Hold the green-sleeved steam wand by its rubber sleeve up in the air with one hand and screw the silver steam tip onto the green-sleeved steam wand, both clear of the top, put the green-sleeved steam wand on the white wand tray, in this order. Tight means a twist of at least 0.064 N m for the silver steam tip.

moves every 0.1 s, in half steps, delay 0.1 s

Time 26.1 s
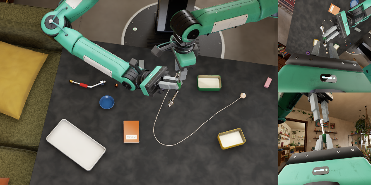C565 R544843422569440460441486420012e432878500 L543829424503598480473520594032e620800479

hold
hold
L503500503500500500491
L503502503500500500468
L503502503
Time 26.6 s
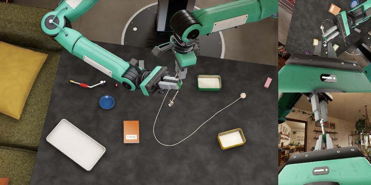C565 R544844422569440460441486420012e432878500 L543829424503598480471520594013e620800479

hold
hold
L501500502500502500500
L501500502501518496500
L501500502500540492500
L503500503502564488500
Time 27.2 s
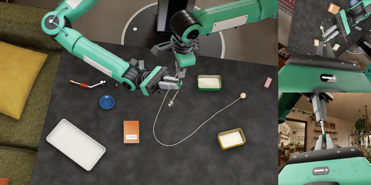C565 R544844422569440460441486420012e432878500 L543830424503598480481520596012e620800479

L503500503503584484500
L503500503504600480500
L501500502504610478500
L501500502505616476500
L501500502503618476500
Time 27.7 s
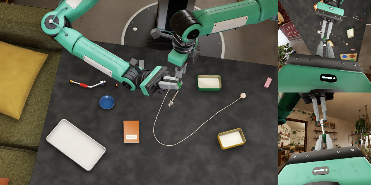C565 R544844422569440460441486420012e432878500 L543829424503598480563514576012e620802478

L503500503503616478500
L503500503505616476500
L503500503505616476500
L501500504504614478500
L501500502503614478500
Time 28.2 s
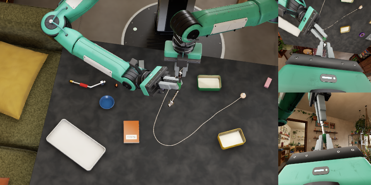C565 R544844422569440460441486420012e432878500 L543830424503598480598493480012e620804477

L503500503503616478500
L503500503505616476500
L503500503505614476500
L501500502504614478500e498490506
L503500503504616478500
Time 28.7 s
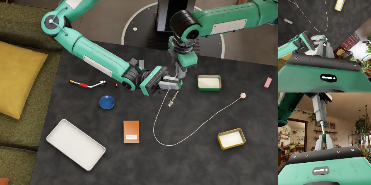C565 R544844422569440460441486420012e432878500 L543830424503598480527480406012e620806476

L503498505503616476500
L503500503503616476500
L501502502505614476500
L503502503505614476500
L503500503505616476500
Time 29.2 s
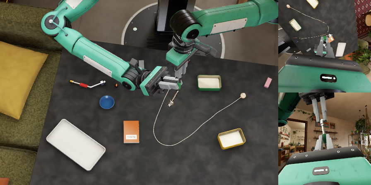C565 R544844422569440460441486420012e432878500 L543830424503598479427488432012e620805477

L503500503505616476500
L503500503505616476500e495492503
L503500503503614476500
L503500503503606478500
L501500502504592480500
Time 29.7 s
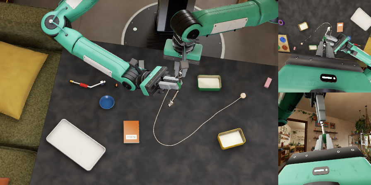C565 R544844422569440460441485420012e432878500 L543830424503598479405509531012e620804477

L501500502503574484500
L501500502501552490500
L503500503502528494500
hold
hold
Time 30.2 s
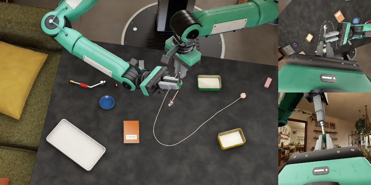C565 R544844422569440460441486420012e432878500 L544830424503598480434517573012e620805477

hold
L501500502500500500511
hold
hold
hold
L503498503500472506500e497494503
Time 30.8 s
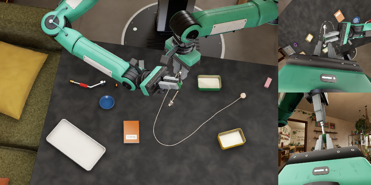C565 R544843422569440460441486420012e432878500 L543830424503598480434517573023e620805477

L503498503497428516500
L503496503496396522500
L503498503497384524500
L503498503497382524500
L503498503495384524500
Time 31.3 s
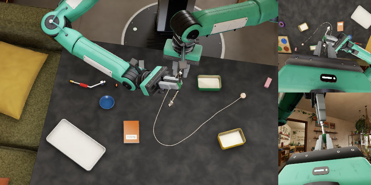C565 R544843422569440460441486420012e432878500 L543830424503598480401506515023e620803477

L501498502495384524500
L501498502497384524500
L501498502497384524500
L503498503497384524500
L503498503497382524500
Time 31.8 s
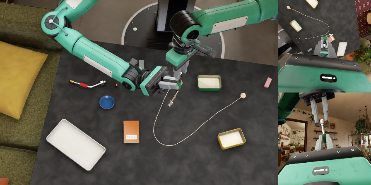C565 R544843422569440460441486420012e432878500 L543830424503598480441486420023e620802478

L503498503497382524500
L501498502495384524500
L501496502495384524500e496486507
L503496503497384524500
L503498503497382524500
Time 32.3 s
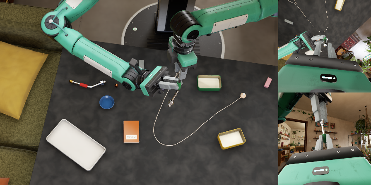C565 R544843422569440460441486420012e432878500 L543830424503598480546481413023e620799480

L503500503497384522500
L501498502496384522500
L501498502495384524500
L503498503495384524500
L504496501497384524500
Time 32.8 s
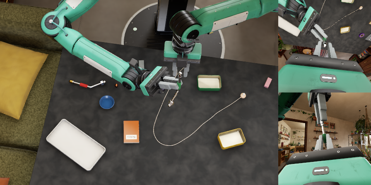C565 R544844422569440460441486420012e432878500 L543830424503598480600497502023e620795482

L501498502497384524500
L501498502497408518477e491488510
L503498503500454508500
hold
L503498503500500500500
